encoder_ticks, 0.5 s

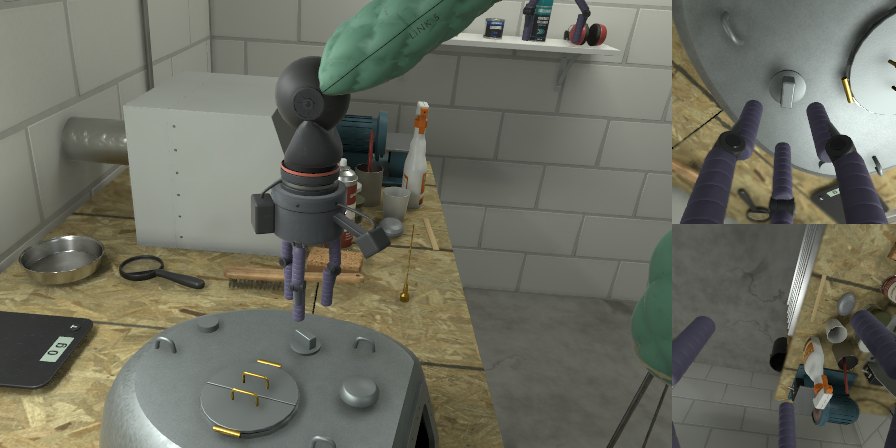R joints -30 21 14 81 -18 75 36, 495 7 468, 0 0 -100, 0 100 0, 102. L joints 53 25 13 77 -16 49 -8, 370 657 213, 0 0 -100, -58 81 0, 40. Torso joints 415. Camera -78 1029 587, 66 -61 -42, -66 -75 6
1707,2289,2202,2975,1844,2900,2462,102,2646,2334,2201,2926,1866,2607,1955,40,415

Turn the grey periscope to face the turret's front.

1707,2289,2202,2975,1844,2900,2462,102,2658,2377,2214,2907,1861,2569,1921,40,414
